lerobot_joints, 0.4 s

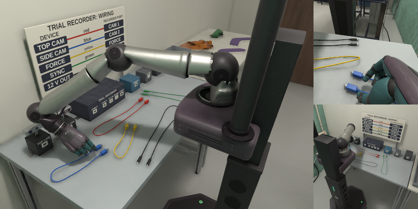R joints -19 90 39 42 -30 103 -114, 458 244 840, -9 -51 -86, -99 17 0, 13, tips 15 27 125, 15 67 126, 6 43 74, -10 40 67, -21 39 60. Torso joints 775. Base. Camera -123 731 1502, 42 -73 -54, -85 -52 3
{"j1.pos": -19.3, "j2.pos": 89.6, "j3.pos": 38.8, "j4.pos": 42.1, "j5.pos": -29.5, "j6.pos": 102.5, "j7.pos": -114.1, "grip.pos": 13, "thumb_x.pos": 15.0, "thumb_y.pos": 27.3, "thumb_z.pos": 124.5, "index_x.pos": 14.9, "index_y.pos": 66.6, "index_z.pos": 125.6, "middle_x.pos": 6.2, "middle_y.pos": 43.3, "middle_z.pos": 74.3, "ring_x.pos": -9.7, "ring_y.pos": 40.0, "ring_z.pos": 66.6, "little_x.pos": -21.5, "little_y.pos": 39.2, "little_z.pos": 60.0, "t1.pos": 774.8, "forward.pos": 0.0, "left.pos": 0.0, "turn_left.pos": 0.0}

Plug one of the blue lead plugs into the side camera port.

{"j1.pos": -15.6, "j2.pos": 90.4, "j3.pos": 39.4, "j4.pos": 46.3, "j5.pos": -31.9, "j6.pos": 99.2, "j7.pos": -113.9, "grip.pos": 13, "thumb_x.pos": 15.2, "thumb_y.pos": 27.4, "thumb_z.pos": 124.6, "index_x.pos": 15.5, "index_y.pos": 66.7, "index_z.pos": 125.6, "middle_x.pos": 5.9, "middle_y.pos": 44.0, "middle_z.pos": 73.8, "ring_x.pos": -9.9, "ring_y.pos": 40.6, "ring_z.pos": 66.2, "little_x.pos": -20.9, "little_y.pos": 39.7, "little_z.pos": 59.2, "t1.pos": 774.8, "forward.pos": -0.2, "left.pos": -0.2, "turn_left.pos": 0.0}
